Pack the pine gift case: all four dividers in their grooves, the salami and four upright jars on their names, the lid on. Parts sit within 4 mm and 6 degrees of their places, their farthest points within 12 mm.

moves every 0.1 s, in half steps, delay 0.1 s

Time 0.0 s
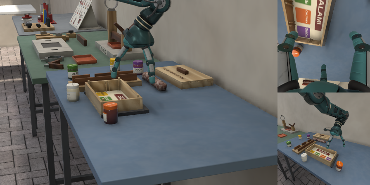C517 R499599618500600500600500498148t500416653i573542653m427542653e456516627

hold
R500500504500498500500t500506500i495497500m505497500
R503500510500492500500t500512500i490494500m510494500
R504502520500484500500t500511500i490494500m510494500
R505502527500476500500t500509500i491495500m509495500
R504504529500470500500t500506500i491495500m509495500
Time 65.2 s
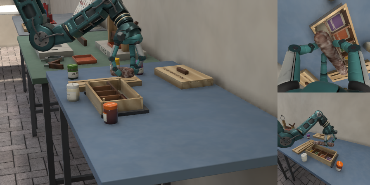C517 R491598627504599487427512567040t500476649i532518653m479512650e416572648

R501518502
R500526500
R500530500
R500540500
R500544500
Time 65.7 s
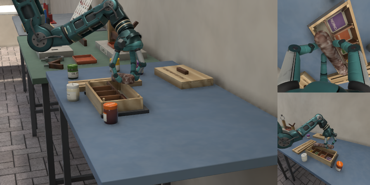C517 R491605627504599487427512567040t500476649i532518653m479512650e414572648

R500540500
R500532500
R498520501
R498508501
R498506501
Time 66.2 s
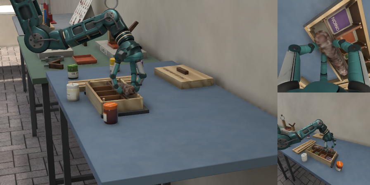C517 R491613627504599487427512567040t500476649i532518653m479512649e412573648

hold
hold
Rt500506497i473485488m514492493
Rt500499500i483490494m504498498
Rt500490503i495497499m492504503
Rt500487504i499500500m488507504
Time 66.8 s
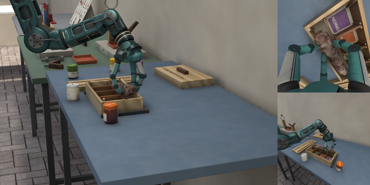C517 R491613627504599487427512567040t500476648i532519653m480512649e412573648

Rt500487504m486508504
R498506501500498500500i499500500m485509504
R499508503t500498500i499499499m484509504
Rt500501499m483510504
R500502504m482510505
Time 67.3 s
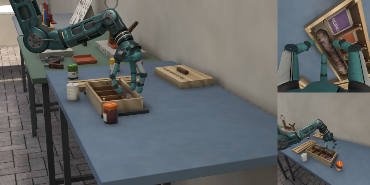C517 R491613626505599487427513567053t500461653i532519653m475514650e411573648

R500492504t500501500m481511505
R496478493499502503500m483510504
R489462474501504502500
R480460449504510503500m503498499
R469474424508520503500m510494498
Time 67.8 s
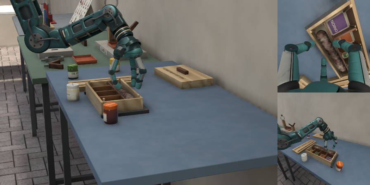C517 R490608624504599487428512568066t500463652i532518652m456525655e412573648

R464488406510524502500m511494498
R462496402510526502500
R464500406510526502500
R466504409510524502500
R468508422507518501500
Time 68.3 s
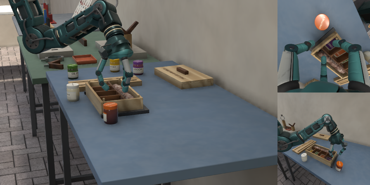C517 R481604600501600496444503583058t500463652i532518652m467519652e414572639

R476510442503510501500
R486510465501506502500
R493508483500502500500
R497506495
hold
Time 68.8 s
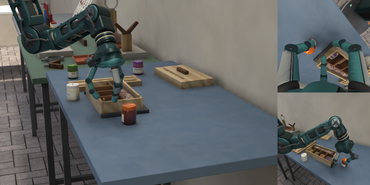C517 R476607586500600501452499588058t500463652i532518652m467519652e414571633

hold
hold
R509492500t500502500i498499500m503498500
R520484499t500506499i493496499m508495498
R544484493t500501500i500500501m501500500
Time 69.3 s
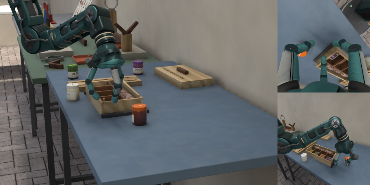C517 R476607586500600500452500588057t500463652i532518652m468519652e414571633

R566492488t500498500
R566504488i503502501
R550512492
R527512495
R509508500
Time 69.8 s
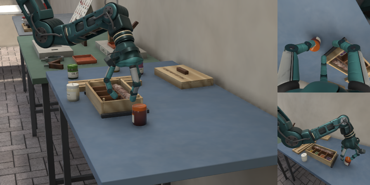C517 R490606584499600501452499588056t500464652i531518653m469518652e426565629

R501504502
R500502500
hold
hold
R502492499
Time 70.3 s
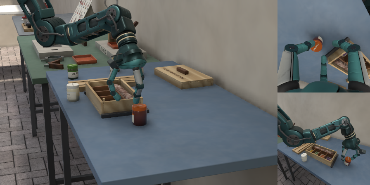C517 R492607584500600500452500588056t500463652i531518653m469518652e426564629

R506486499
R520486496
R535492493
R533504494
R521514498
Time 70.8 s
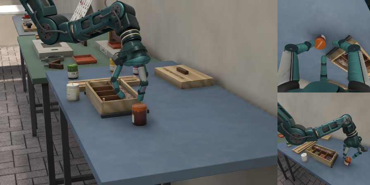C517 R496605583500600500452500588056t500463652i531518653m469518652e430562627

R511514499
R502506499
hold
hold
hold
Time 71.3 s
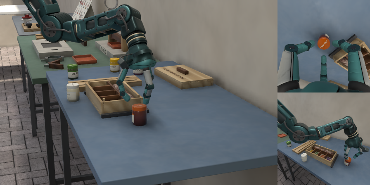C517 R499607583500600500452500588056t500463652i531518653m469518652e432560627

R502512499
R500524500
R498532501
R499534498
R499524498
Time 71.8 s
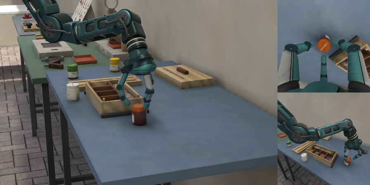C517 R499612582500600500452500588056t500463652i531518653m469518652e432561627

R500512500
hold
hold
R498500501
hold
hold
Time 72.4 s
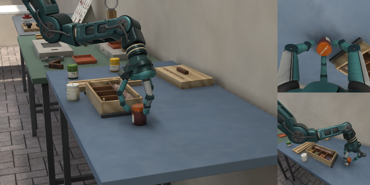C517 R499615582500600500452500588056t500463652i531518653m469518652e432561627

hold
Rt500504500i495497500m504498500
hold
Rt500504500i495497499m504498500
Rt500504500i495497499m504498500
Rt500504500i495497500m504498500
Rt500504500i501500500m504498500
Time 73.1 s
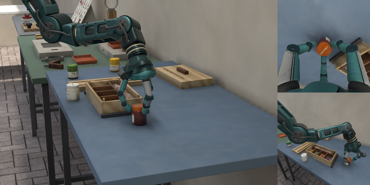C517 R499615582500600500452500588045t500468652i526515652m473515652e431561627

Rt500499500i501501500m504498500
Rt500502499i496498498m503498499
Rt500507497i489493496m509495496
R500500500t500513496i483490493m514492493
R500494500t500513496i483490493m516491493
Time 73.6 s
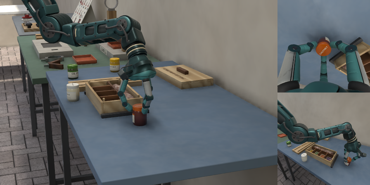C517 R499615582500600500452500588039t500471652i524514652m477513652e431561627

R500480500
R497460506500498500500
R491438516500492500500
R477430534500488500500m514491493
R465436557500484500500
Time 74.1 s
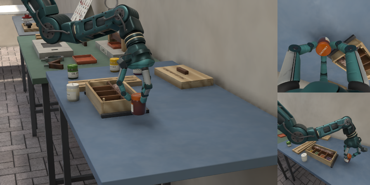C517 R497605585500600500449500586038t500471652i524514652m478513652e431562628

R454454576501482502500
R448472586501482502500
R446486590501482502500
R446496590501482502500
R446504587501482502500
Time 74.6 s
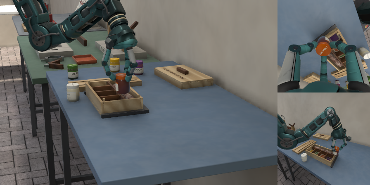C517 R484596606500600500435500576038t500471652i524514652m478513652e419570638

R446508587501482502500
R453512574500486500500
R465514554502492499500
R479514534
R492512515
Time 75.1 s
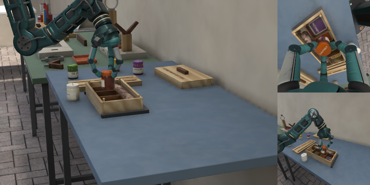C517 R472599625500600500427500568038t500471652i524514652m478513652e403575646

R498508505501500502500
hold
R500500500
hold
hold
R499510498t500513495m513491494
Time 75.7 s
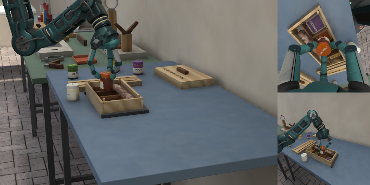C517 R471600627500600500427500568038t500471652i524514652m478513652e402575647

R499522498
R497536499
R498542501501500497500
R500540500
R500532500
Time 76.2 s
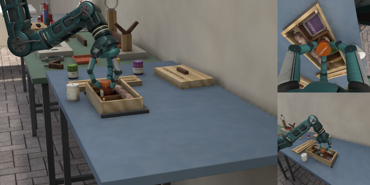C517 R471609626500600501427500568038t500471652i524514652m478513652e398576647

R500520500
R500512500
hold
hold
Ri483490492m513491494
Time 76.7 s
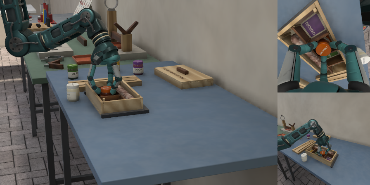C517 R471613626501600501427500568038t500471652i524514652m478513652e396576648

Rm513491494
Rt500510497i487493495m510493496
Rt500503499i496497499m503498499
Rt500499500i501500500m499500500
Rt500499500
Rt500498500i501501500m499501500
Rt500498500i502501500m498501500
Rt500495500i506503500m494504500
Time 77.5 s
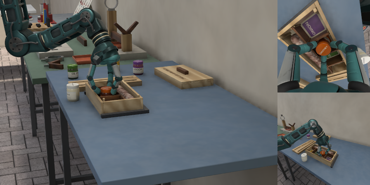C517 R471613626501600501427500568042t500469652i525515653m476514652e396576648

hold
Rm495503500
hold
R500498500
R500488500
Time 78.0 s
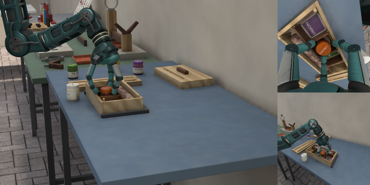C517 R471613626501600501427500568055t500464652i531518653m469518652e396576648

R498474505
R489466526500496500500
R479464550500490500500
R467474574500480500500
R461488593500470500500
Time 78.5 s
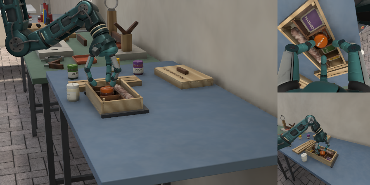C517 R468606632501600500424500565055t500464652i531518653m469518652e395576648

R457496599501466502500
R457498599501468502500
R459500598501468502500
R459502598501466502500
R458502601501466502500
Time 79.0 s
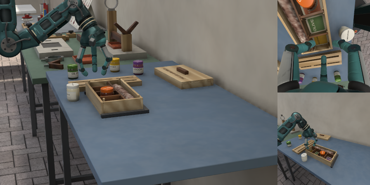C517 R457604658501600500408501540055t500464652i531518653m469518652e384576648

R458500601503466501500
R458500601503468501500
R460502600501468502500
R461502602501466502500
R458500601503466501500
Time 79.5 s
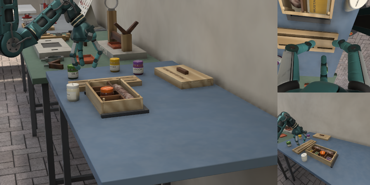C517 R445604685500600499400500510055t500464652i531518653m469518652e385576646

R458500601503466501500
R458502601501468502500
R460504600501468502500
R462506595501470502500
R469510578501480502500
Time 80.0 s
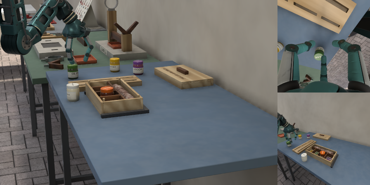C517 R433605712500600499402500478055t500464652i531518653m469518652e391576655

R477510555503490501500
R489508531
R496506514
R499506503
hold
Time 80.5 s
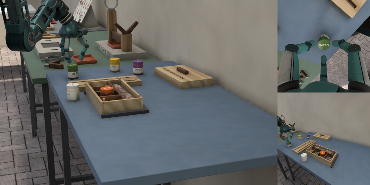C517 R428607726500600500405500469055t500464652i531518653m469518652e392575663

hold
hold
R499510498
R499522498
R497530499
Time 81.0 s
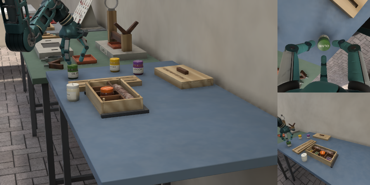C517 R428609726500600500405500469055t500464652i531518653m469518652e392575662

R498532501
R500524500
R500512500
R500506500
hold
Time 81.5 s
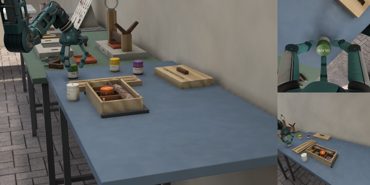C517 R427615726500600500405500469055t500464652i531518653m469518652e391576660

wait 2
Rt500505500i495497500m504498500
hold
Rt500505500m504498500
Rt500505500i495497500m504498500
Rt500505500m504498500
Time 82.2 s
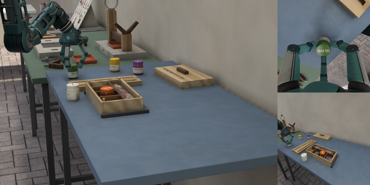C517 R427615726500600500405500469046t500469652i527515653m472516652e391576660

Rt500500501i495497500m504498500
Rt500501499i498499499m501499499
Rt500506497i492496496m507496497
Rt500512496i487492494m513492495
Rt500514495i483490492m517490493
R500492500i484491493
R500478500
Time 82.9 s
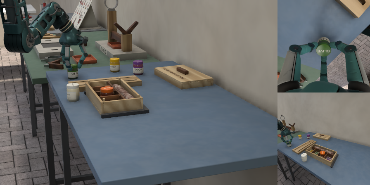C517 R427615726500600500405500469038t500473652i523513652m475514652e391576660

R504458491500504500500
R511436478500514500500
R520430456500524500500
R532440431498530501500
R538460412498534501500
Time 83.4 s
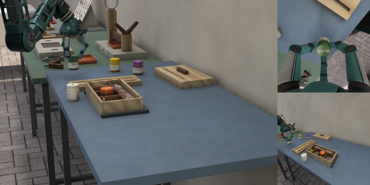C517 R430603721500600501402500478038t500473652i523513652m475514652e392575661

R542476403500536500500
R544488400500538500500
R545494402497536499500
R545498402497536499500
R544500400497536499500
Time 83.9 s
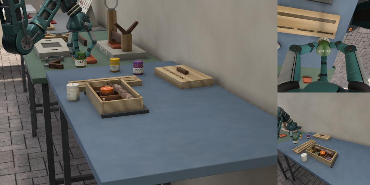C517 R441596695499600501401499512038t500473652i523513652m475514652e391576654

R544502400497536499500
R544502400498536501500
R544500400500536500500
R547500401499536498500
R547504401497536499500
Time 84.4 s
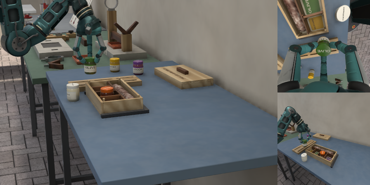C517 R454596668499600501411498545038t500473652i523513652m475514652e391576651

R544508402497536499500
R539510416497528499500
R529514435497516499500
R519514458
R510510481499502498500
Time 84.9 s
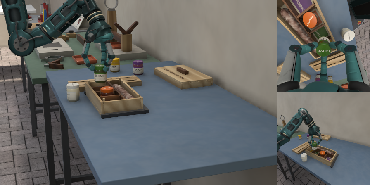C517 R465599644499600501426499567038t500473652i523513652m475514652e397576650

R503506494
hold
hold
hold
R500510500
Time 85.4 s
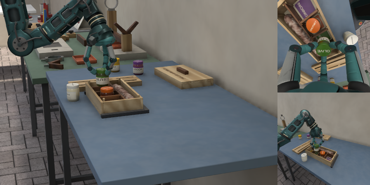C517 R466600641500600501427499568038t500473652i523513652m475514652e396576650

R498522501
R498534501
R500544500499500498500
R500542500
R500532500
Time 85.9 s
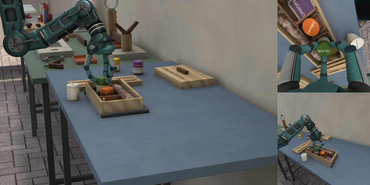C517 R466609642500600500427500568038t500473652i523513652m475514652e393576649

R500520500i485491493m515490493
R499512498i485491493m515490493
Ri485491493m515490493
Ri485491493m515490493
Ri485491493m515490493
Ri485491493m515490493
Rt500510496i489493495m512492495
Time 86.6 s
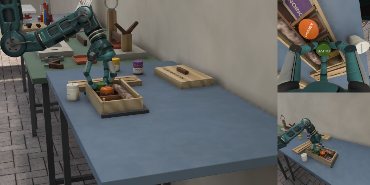C517 R466613641500600500427500568038t500473652i523513652m475514652e390576649

Rt500503499i496498499m504497499
Rt500499500i501500500m499500500
Rt500499500m499501500
Rt500498500i501501500m499501500
Rt500498500i502501500m498501500
Rt500495500i506503500m495503500
Rt500494500i506504500
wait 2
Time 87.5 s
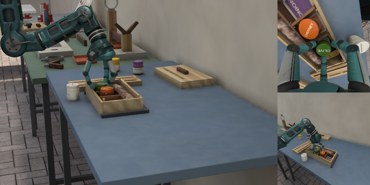C517 R466613641500600500427500568052t500466652i529517652m470517652e390576649

R500498500
R500488500
R500478504
R500468522
R502462546500498500500
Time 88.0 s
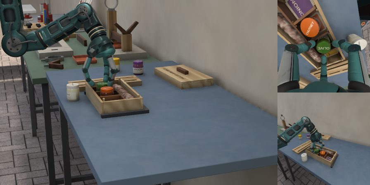C517 R466610642501600500427500568056t500464652i531518652m469518652e391576649

R505472574500494500500
R506486594501490502500
R506496601501490502500
R505498604501490502500
R505498604501488502500
